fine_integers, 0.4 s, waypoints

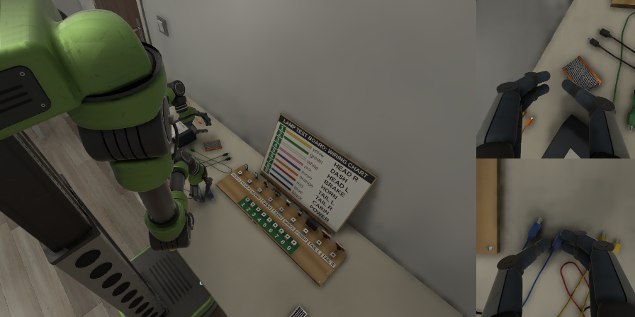R 317 -17 19, -10 -33 -94, -97 -17 16, 16, tips 0 -16 145, 12 17 147, -12 17 146. L 550 245 101, 58 -37 -72, -80 -41 -43, 18, tips 0 18 145, 12 -17 146, -12 -17 146. Base. Camera -18 -577 1023, 45 47 -76, 73 -68 1
31706,-1677,1920,21779,-17830,1935,1601,0,-1617,14450,1151,1698,14657,-1152,1689,14637,55040,24477,10115,-23401,16811,-11545,1806,0,1836,14527,1152,-1680,14631,-1151,-1680,14631,0,0,0

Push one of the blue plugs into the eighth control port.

31570,-1729,1192,21740,-17868,1849,2005,0,-1934,14584,1152,1693,14666,-1152,1762,14672,55059,24490,10100,-23405,16810,-11553,1864,0,1815,14522,1151,-1711,14642,-1151,-1711,14642,-11,21,4
